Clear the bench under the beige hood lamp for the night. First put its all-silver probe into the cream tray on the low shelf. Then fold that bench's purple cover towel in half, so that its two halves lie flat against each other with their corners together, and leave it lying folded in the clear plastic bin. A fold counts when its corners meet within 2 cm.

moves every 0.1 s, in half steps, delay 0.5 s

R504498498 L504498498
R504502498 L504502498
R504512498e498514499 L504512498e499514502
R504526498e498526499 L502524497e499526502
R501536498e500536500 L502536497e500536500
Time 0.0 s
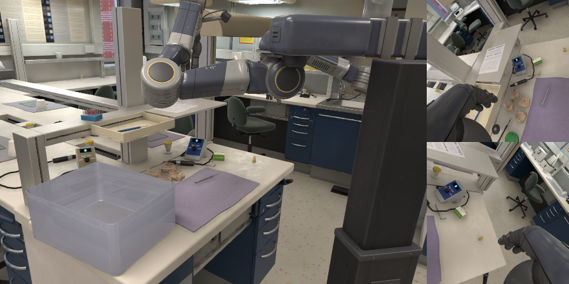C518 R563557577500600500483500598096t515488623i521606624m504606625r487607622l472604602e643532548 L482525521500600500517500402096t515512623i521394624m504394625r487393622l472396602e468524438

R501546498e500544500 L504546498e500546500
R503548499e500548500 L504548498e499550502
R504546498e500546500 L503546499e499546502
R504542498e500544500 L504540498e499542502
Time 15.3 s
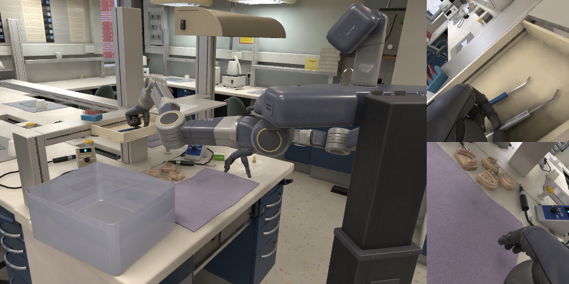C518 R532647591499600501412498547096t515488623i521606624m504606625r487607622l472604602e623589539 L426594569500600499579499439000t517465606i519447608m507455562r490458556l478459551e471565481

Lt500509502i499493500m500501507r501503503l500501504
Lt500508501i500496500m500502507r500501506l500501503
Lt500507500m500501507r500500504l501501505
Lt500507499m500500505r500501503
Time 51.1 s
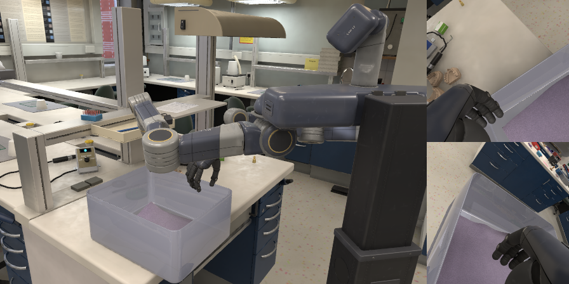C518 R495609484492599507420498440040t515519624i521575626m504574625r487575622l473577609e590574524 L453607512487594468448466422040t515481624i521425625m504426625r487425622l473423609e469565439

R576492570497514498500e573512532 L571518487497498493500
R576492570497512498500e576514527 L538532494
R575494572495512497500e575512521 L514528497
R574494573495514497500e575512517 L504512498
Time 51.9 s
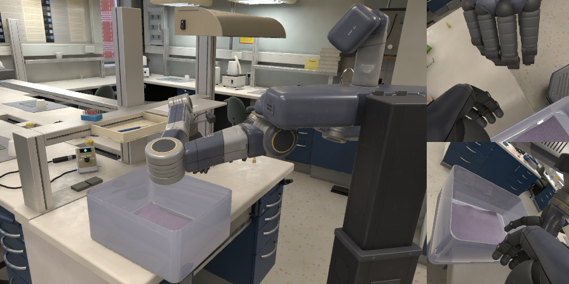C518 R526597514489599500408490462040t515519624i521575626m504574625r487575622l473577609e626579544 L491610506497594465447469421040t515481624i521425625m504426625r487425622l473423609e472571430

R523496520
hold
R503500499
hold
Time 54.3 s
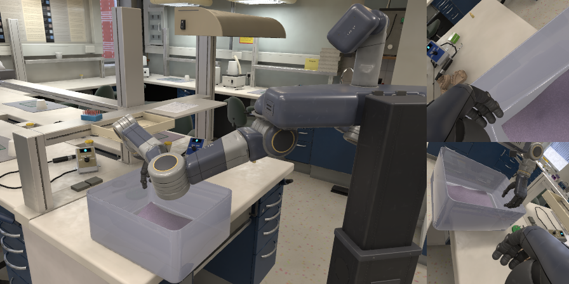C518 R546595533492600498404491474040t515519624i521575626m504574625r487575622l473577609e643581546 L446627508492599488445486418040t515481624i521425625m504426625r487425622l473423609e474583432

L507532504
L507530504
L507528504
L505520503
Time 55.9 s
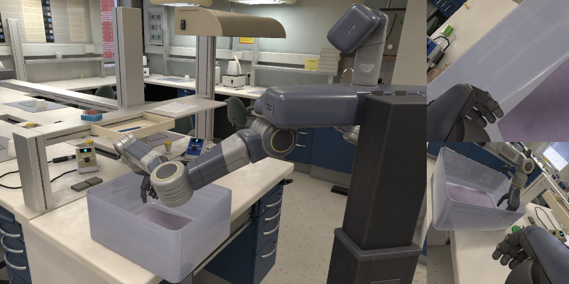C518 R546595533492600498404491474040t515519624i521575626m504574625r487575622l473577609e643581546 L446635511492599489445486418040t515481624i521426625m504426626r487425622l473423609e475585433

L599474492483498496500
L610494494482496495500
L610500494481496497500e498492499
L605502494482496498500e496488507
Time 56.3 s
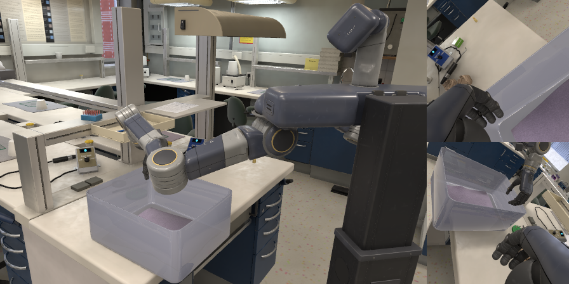C518 R546595533492600498404492474040t515519624i521575626m504574625r487575622l473577609e643581546 L450612509492599488445486418040t515481624i521426625m504426626r487425622l473423609e473575431

L600506495483496496500e493490510
L573520496489498495500
L537534496
L512530496
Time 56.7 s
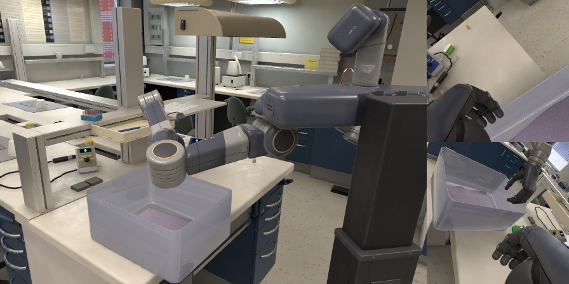C518 R546595533492600498404491474040t515519624i521575626m504574625r487575622l473577609e643581546 L473604507495597475446477419040t515481624i521426625m504426626r487425622l473423609e472570429

hold
L503500499500500500500
hold
L503498499t500498500i500501500m500502500r500502500l500502500
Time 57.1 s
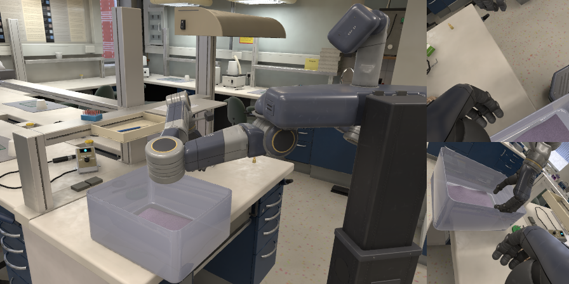C518 R546595533492600498404491474040t515519624i521575626m504574625r487575622l473577609e643581546 L489607506497594466447469421040t515481624i521426625m504426626r487425622l473423609e472569430

L501510498t500495500i500505500m500506500r500505500l500505500
L501524498r500505500l500505500
L501536498t500496500i500504500m500506500r500505500l500505500
L502544497t500496500i500504500m500506500r500505500l500505500
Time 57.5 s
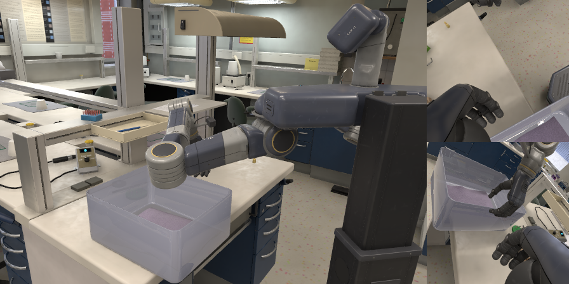C518 R546595533492600498404492474040t515519624i521575626m504574625r487575622l473577609e643581546 L491611506497594465447469421040t515481624i521426625m504426626r487425622l473423609e472572430

L502540497t500496500i500504500m500506500r500505500l500505500
L503532499t500496500i500504500m500506500r500506500l500505500e504512498
L503520499t500496500i500505500m500506500r500506500l500505500
Lt500496500i500505500m500506500r500506500l500505500
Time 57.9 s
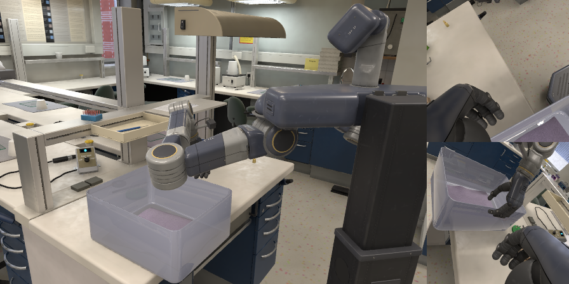C518 R546595533492600498404491474040t515519624i521575626m504574625r487575622l473577609e643581546 L491613506497594465447469421032t515477624i521430625m504430626r487429622l473427609e473573430

Lt500496500i500505500m500506499r500506500l500505500
Lt500495500i500505500m500506499r500506500l500505500
Lt500495500i500505500m500506500r500506500l500505500
Lt500495500i500505500m501500500r500506500l500505500
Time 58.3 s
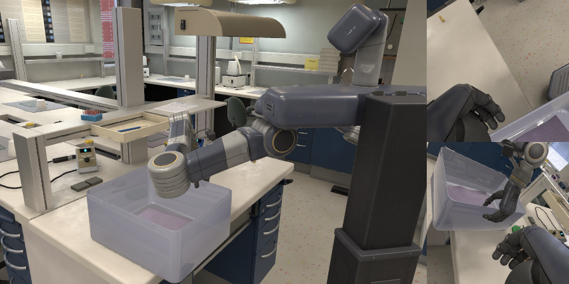C518 R546595533492600498404491474040t515519624i521575626m504574625r487575622l473577609e643581546 L491622506498594465447469421022t515473624i521434625m504437626r487436622l472433609e474578429

Lt500495500i500505500m500499500l500505500
Lt500497500i500505500r500502499l500504500
L493500500t500495498i500503499m500502499r501503499l500504500
L473500504t502480492i499509496m500506497r501505498
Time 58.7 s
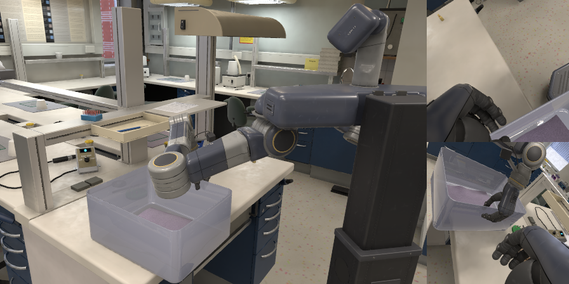C518 R546595533492600498404491474040t515519624i521575626m504574625r487575622l473577609e643581546 L491623506497594465447469421010t515468624i521440625m504444625r487443622l472440609e474578429

L451498508t504468484i499515492m501510495r501506497
L435498512t505464481i498518491m501510495r501507497
L426498513i497518490m501510495l500501500e488486521
L422498513t503466481r501505498e487482527
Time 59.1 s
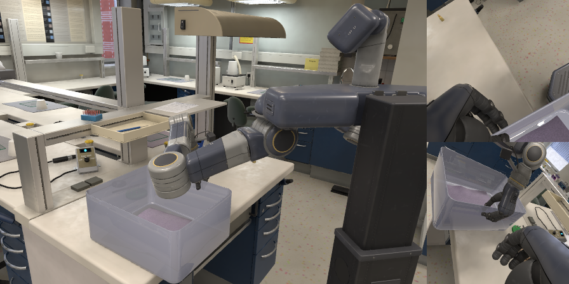C518 R546595533492600498404491474040t515519624i521575626m504574625r487575622l473577609e643581546 L491623506497594465447469421003t515464625i521447626m504445626r487447622l472446609e474578429

L422498513i495519490e486484532
L423498514e487486534
L423498514e486488543
L421498514498502503500e486484546
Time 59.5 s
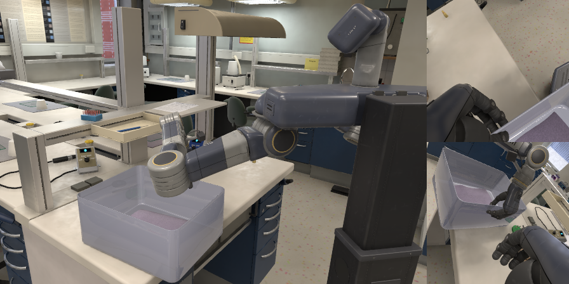C518 R546595533492600498404491474040t515519624i521575626m504574625r487575622l473577609e643581546 L481623508498594466447470421000t517461624i524448625m505447624r487449621l472448609e473578431

L422498513498504503500e486484553
L425498512e489480553
L433498510499504502500
L447498508
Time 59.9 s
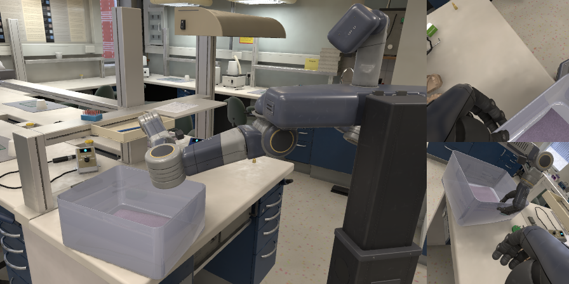C518 R546595533492600498404491474040t515519624i521575626m504574625r487575622l473577609e643582546 L462623512498594466447470421000t517460623i523447625m505447625r488450621l472449609e470574439

L468496505
Lt501467482i497521490
L499498497
hold
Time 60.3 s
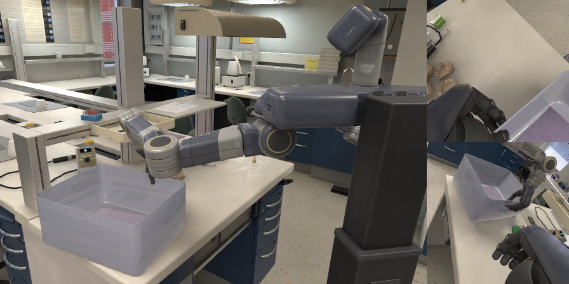C518 R546595533492600498404491474040t515519624i521575626m504574625r487575622l473577609e643581546 L444623515498594466446470421000t517460623i523446625m505447625r488451621l472449609e468571449

hold
L503498499t501481492i500512495m500506497r500502499
Lt500498500i500501500m500501500r500501500
Lt500501500i500499500m500498500r500498500l500498500
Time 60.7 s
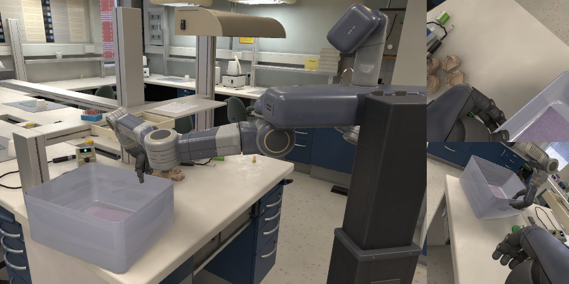C518 R546595533492600498404492474040t515519624i521575626m504574625r487575622l473577609e643582546 L438623516498594466445471422000t516460623i521446625m505447625r488451621l472449609e467570453

Lt501502500i500497500m500497500r500497500l500497500
Lt500502499i500496500m500496500r500495500l500495500
Lt500506499i500492500m500492500r500489500l500490500
Lt500515500i501485500m500484500r500484500l500480500
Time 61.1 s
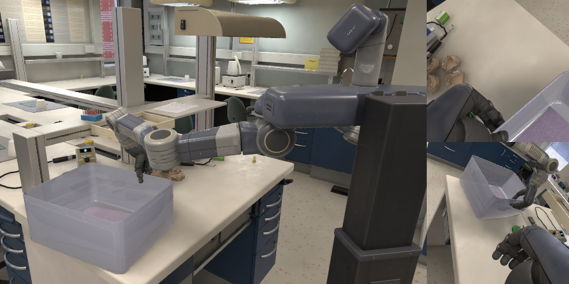C518 R546595533492600498404491474040t515519624i521575626m504574625r487575622l473577609e643582546 L438623516497594466445471422000t515461623i519446625m505447625r487451621l472449609e467570453

Lt500519501i501481500m500485500r500482501l499481501
Lm500485501
Lr500489500l501491499
Lr500493500l501494499
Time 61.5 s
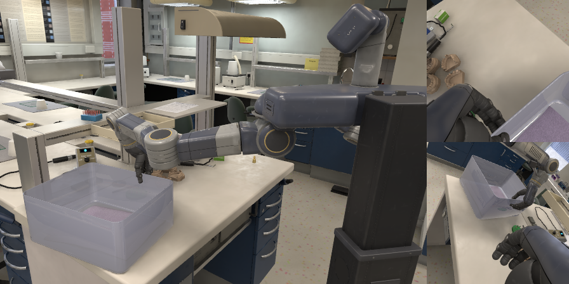C518 R546595533492600498404491474040t515519624i521575626m504574625r487575622l473577609e643582546 L438623516497594466445470422008t516465623i519441625m505442625r487445621l472443609e467570453

hold
hold
hold
L504486498
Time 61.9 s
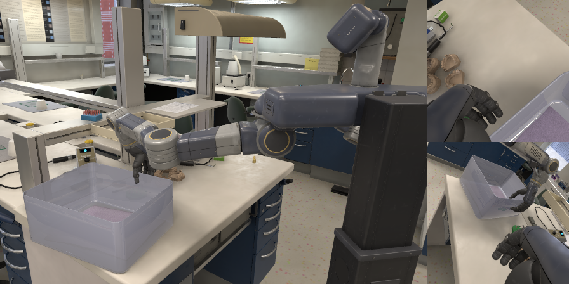C518 R546595533492600498404491474040t515519624i521575626m504574625r487575622l473577609e643582546 L438623516497594465445469422044t516483624i520423625m505424625r487426622l472424610e467570453

L504462498i501500500
L506434502
L514412507e495456511
L534410521e497456512
L559426537e498466513
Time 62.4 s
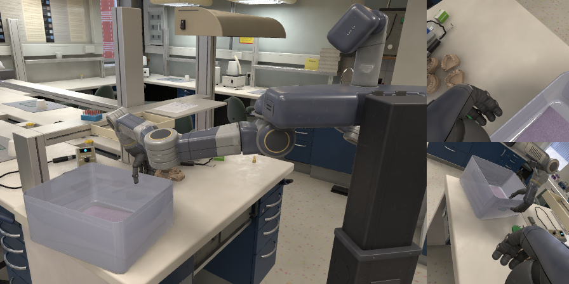C518 R546595533492600498404491474040t515519624i521575626m504574625r487575622l473577609e643582546 L438623516497594465445469422046t515484624i520422625m505423626r487422622l472420609e467570453

L578444550e499480523
L583454556t499500500e500482529
L575460550
L558470536
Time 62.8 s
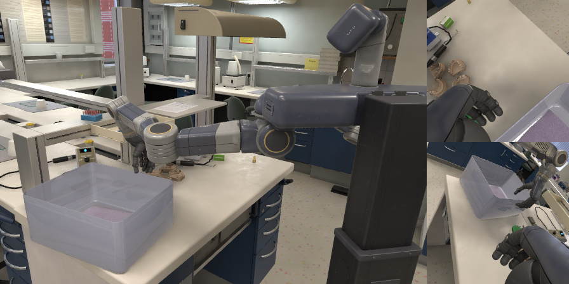C518 R546595533492600498404492474040t515519624i521575626m504574625r487575622l473577609e643581546 L440608517496594466445469422046t516484624i521422625m505423626r487422622l472420609e466562454

L537482520
L517492507
L504496501
hold
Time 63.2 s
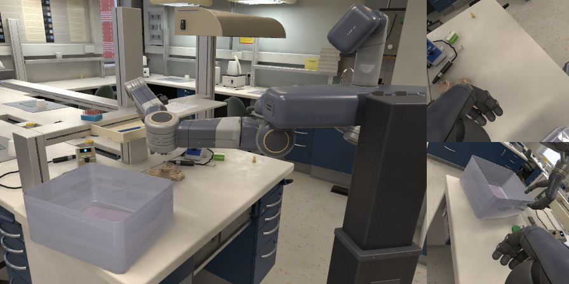C518 R546595533492600498404491474040t515519624i521575626m504574625r487575622l473577609e643581546 L456596528496594465445469422046t515484624i521422625m505423626r487422622l472420609e466557458

hold
hold
hold
hold
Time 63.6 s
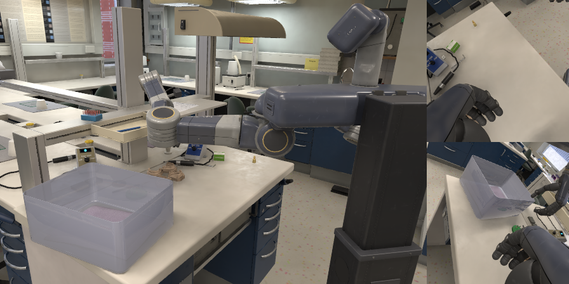C518 R546595533492600498404491474040t515519624i521575626m504574625r487575622l473577609e643581546 L462593533497594465445469422047t515484624i521422625m505423626r487422622l472420609e466557460

hold
hold
hold
hold
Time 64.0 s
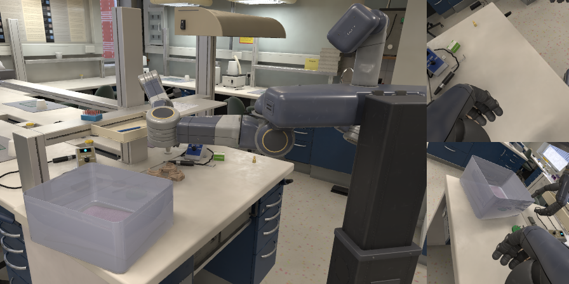C518 R546595533492600498404491474040t515519624i521575626m504574625r487575622l473577609e643581546 L462593533497594465445469422047t515484624i521422625m505423626r487422622l472420609e466557461

L504498498
hold
hold
hold
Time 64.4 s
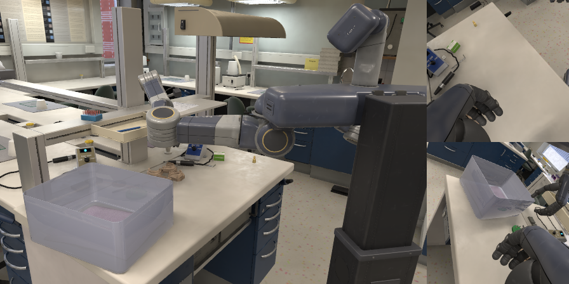C518 R546595533492600498404491474040t515519624i521575626m504574625r487575622l473577609e643581546 L462593533497594465445469422047t515484624i521422625m505423626r487422622l472420609e466557461

done
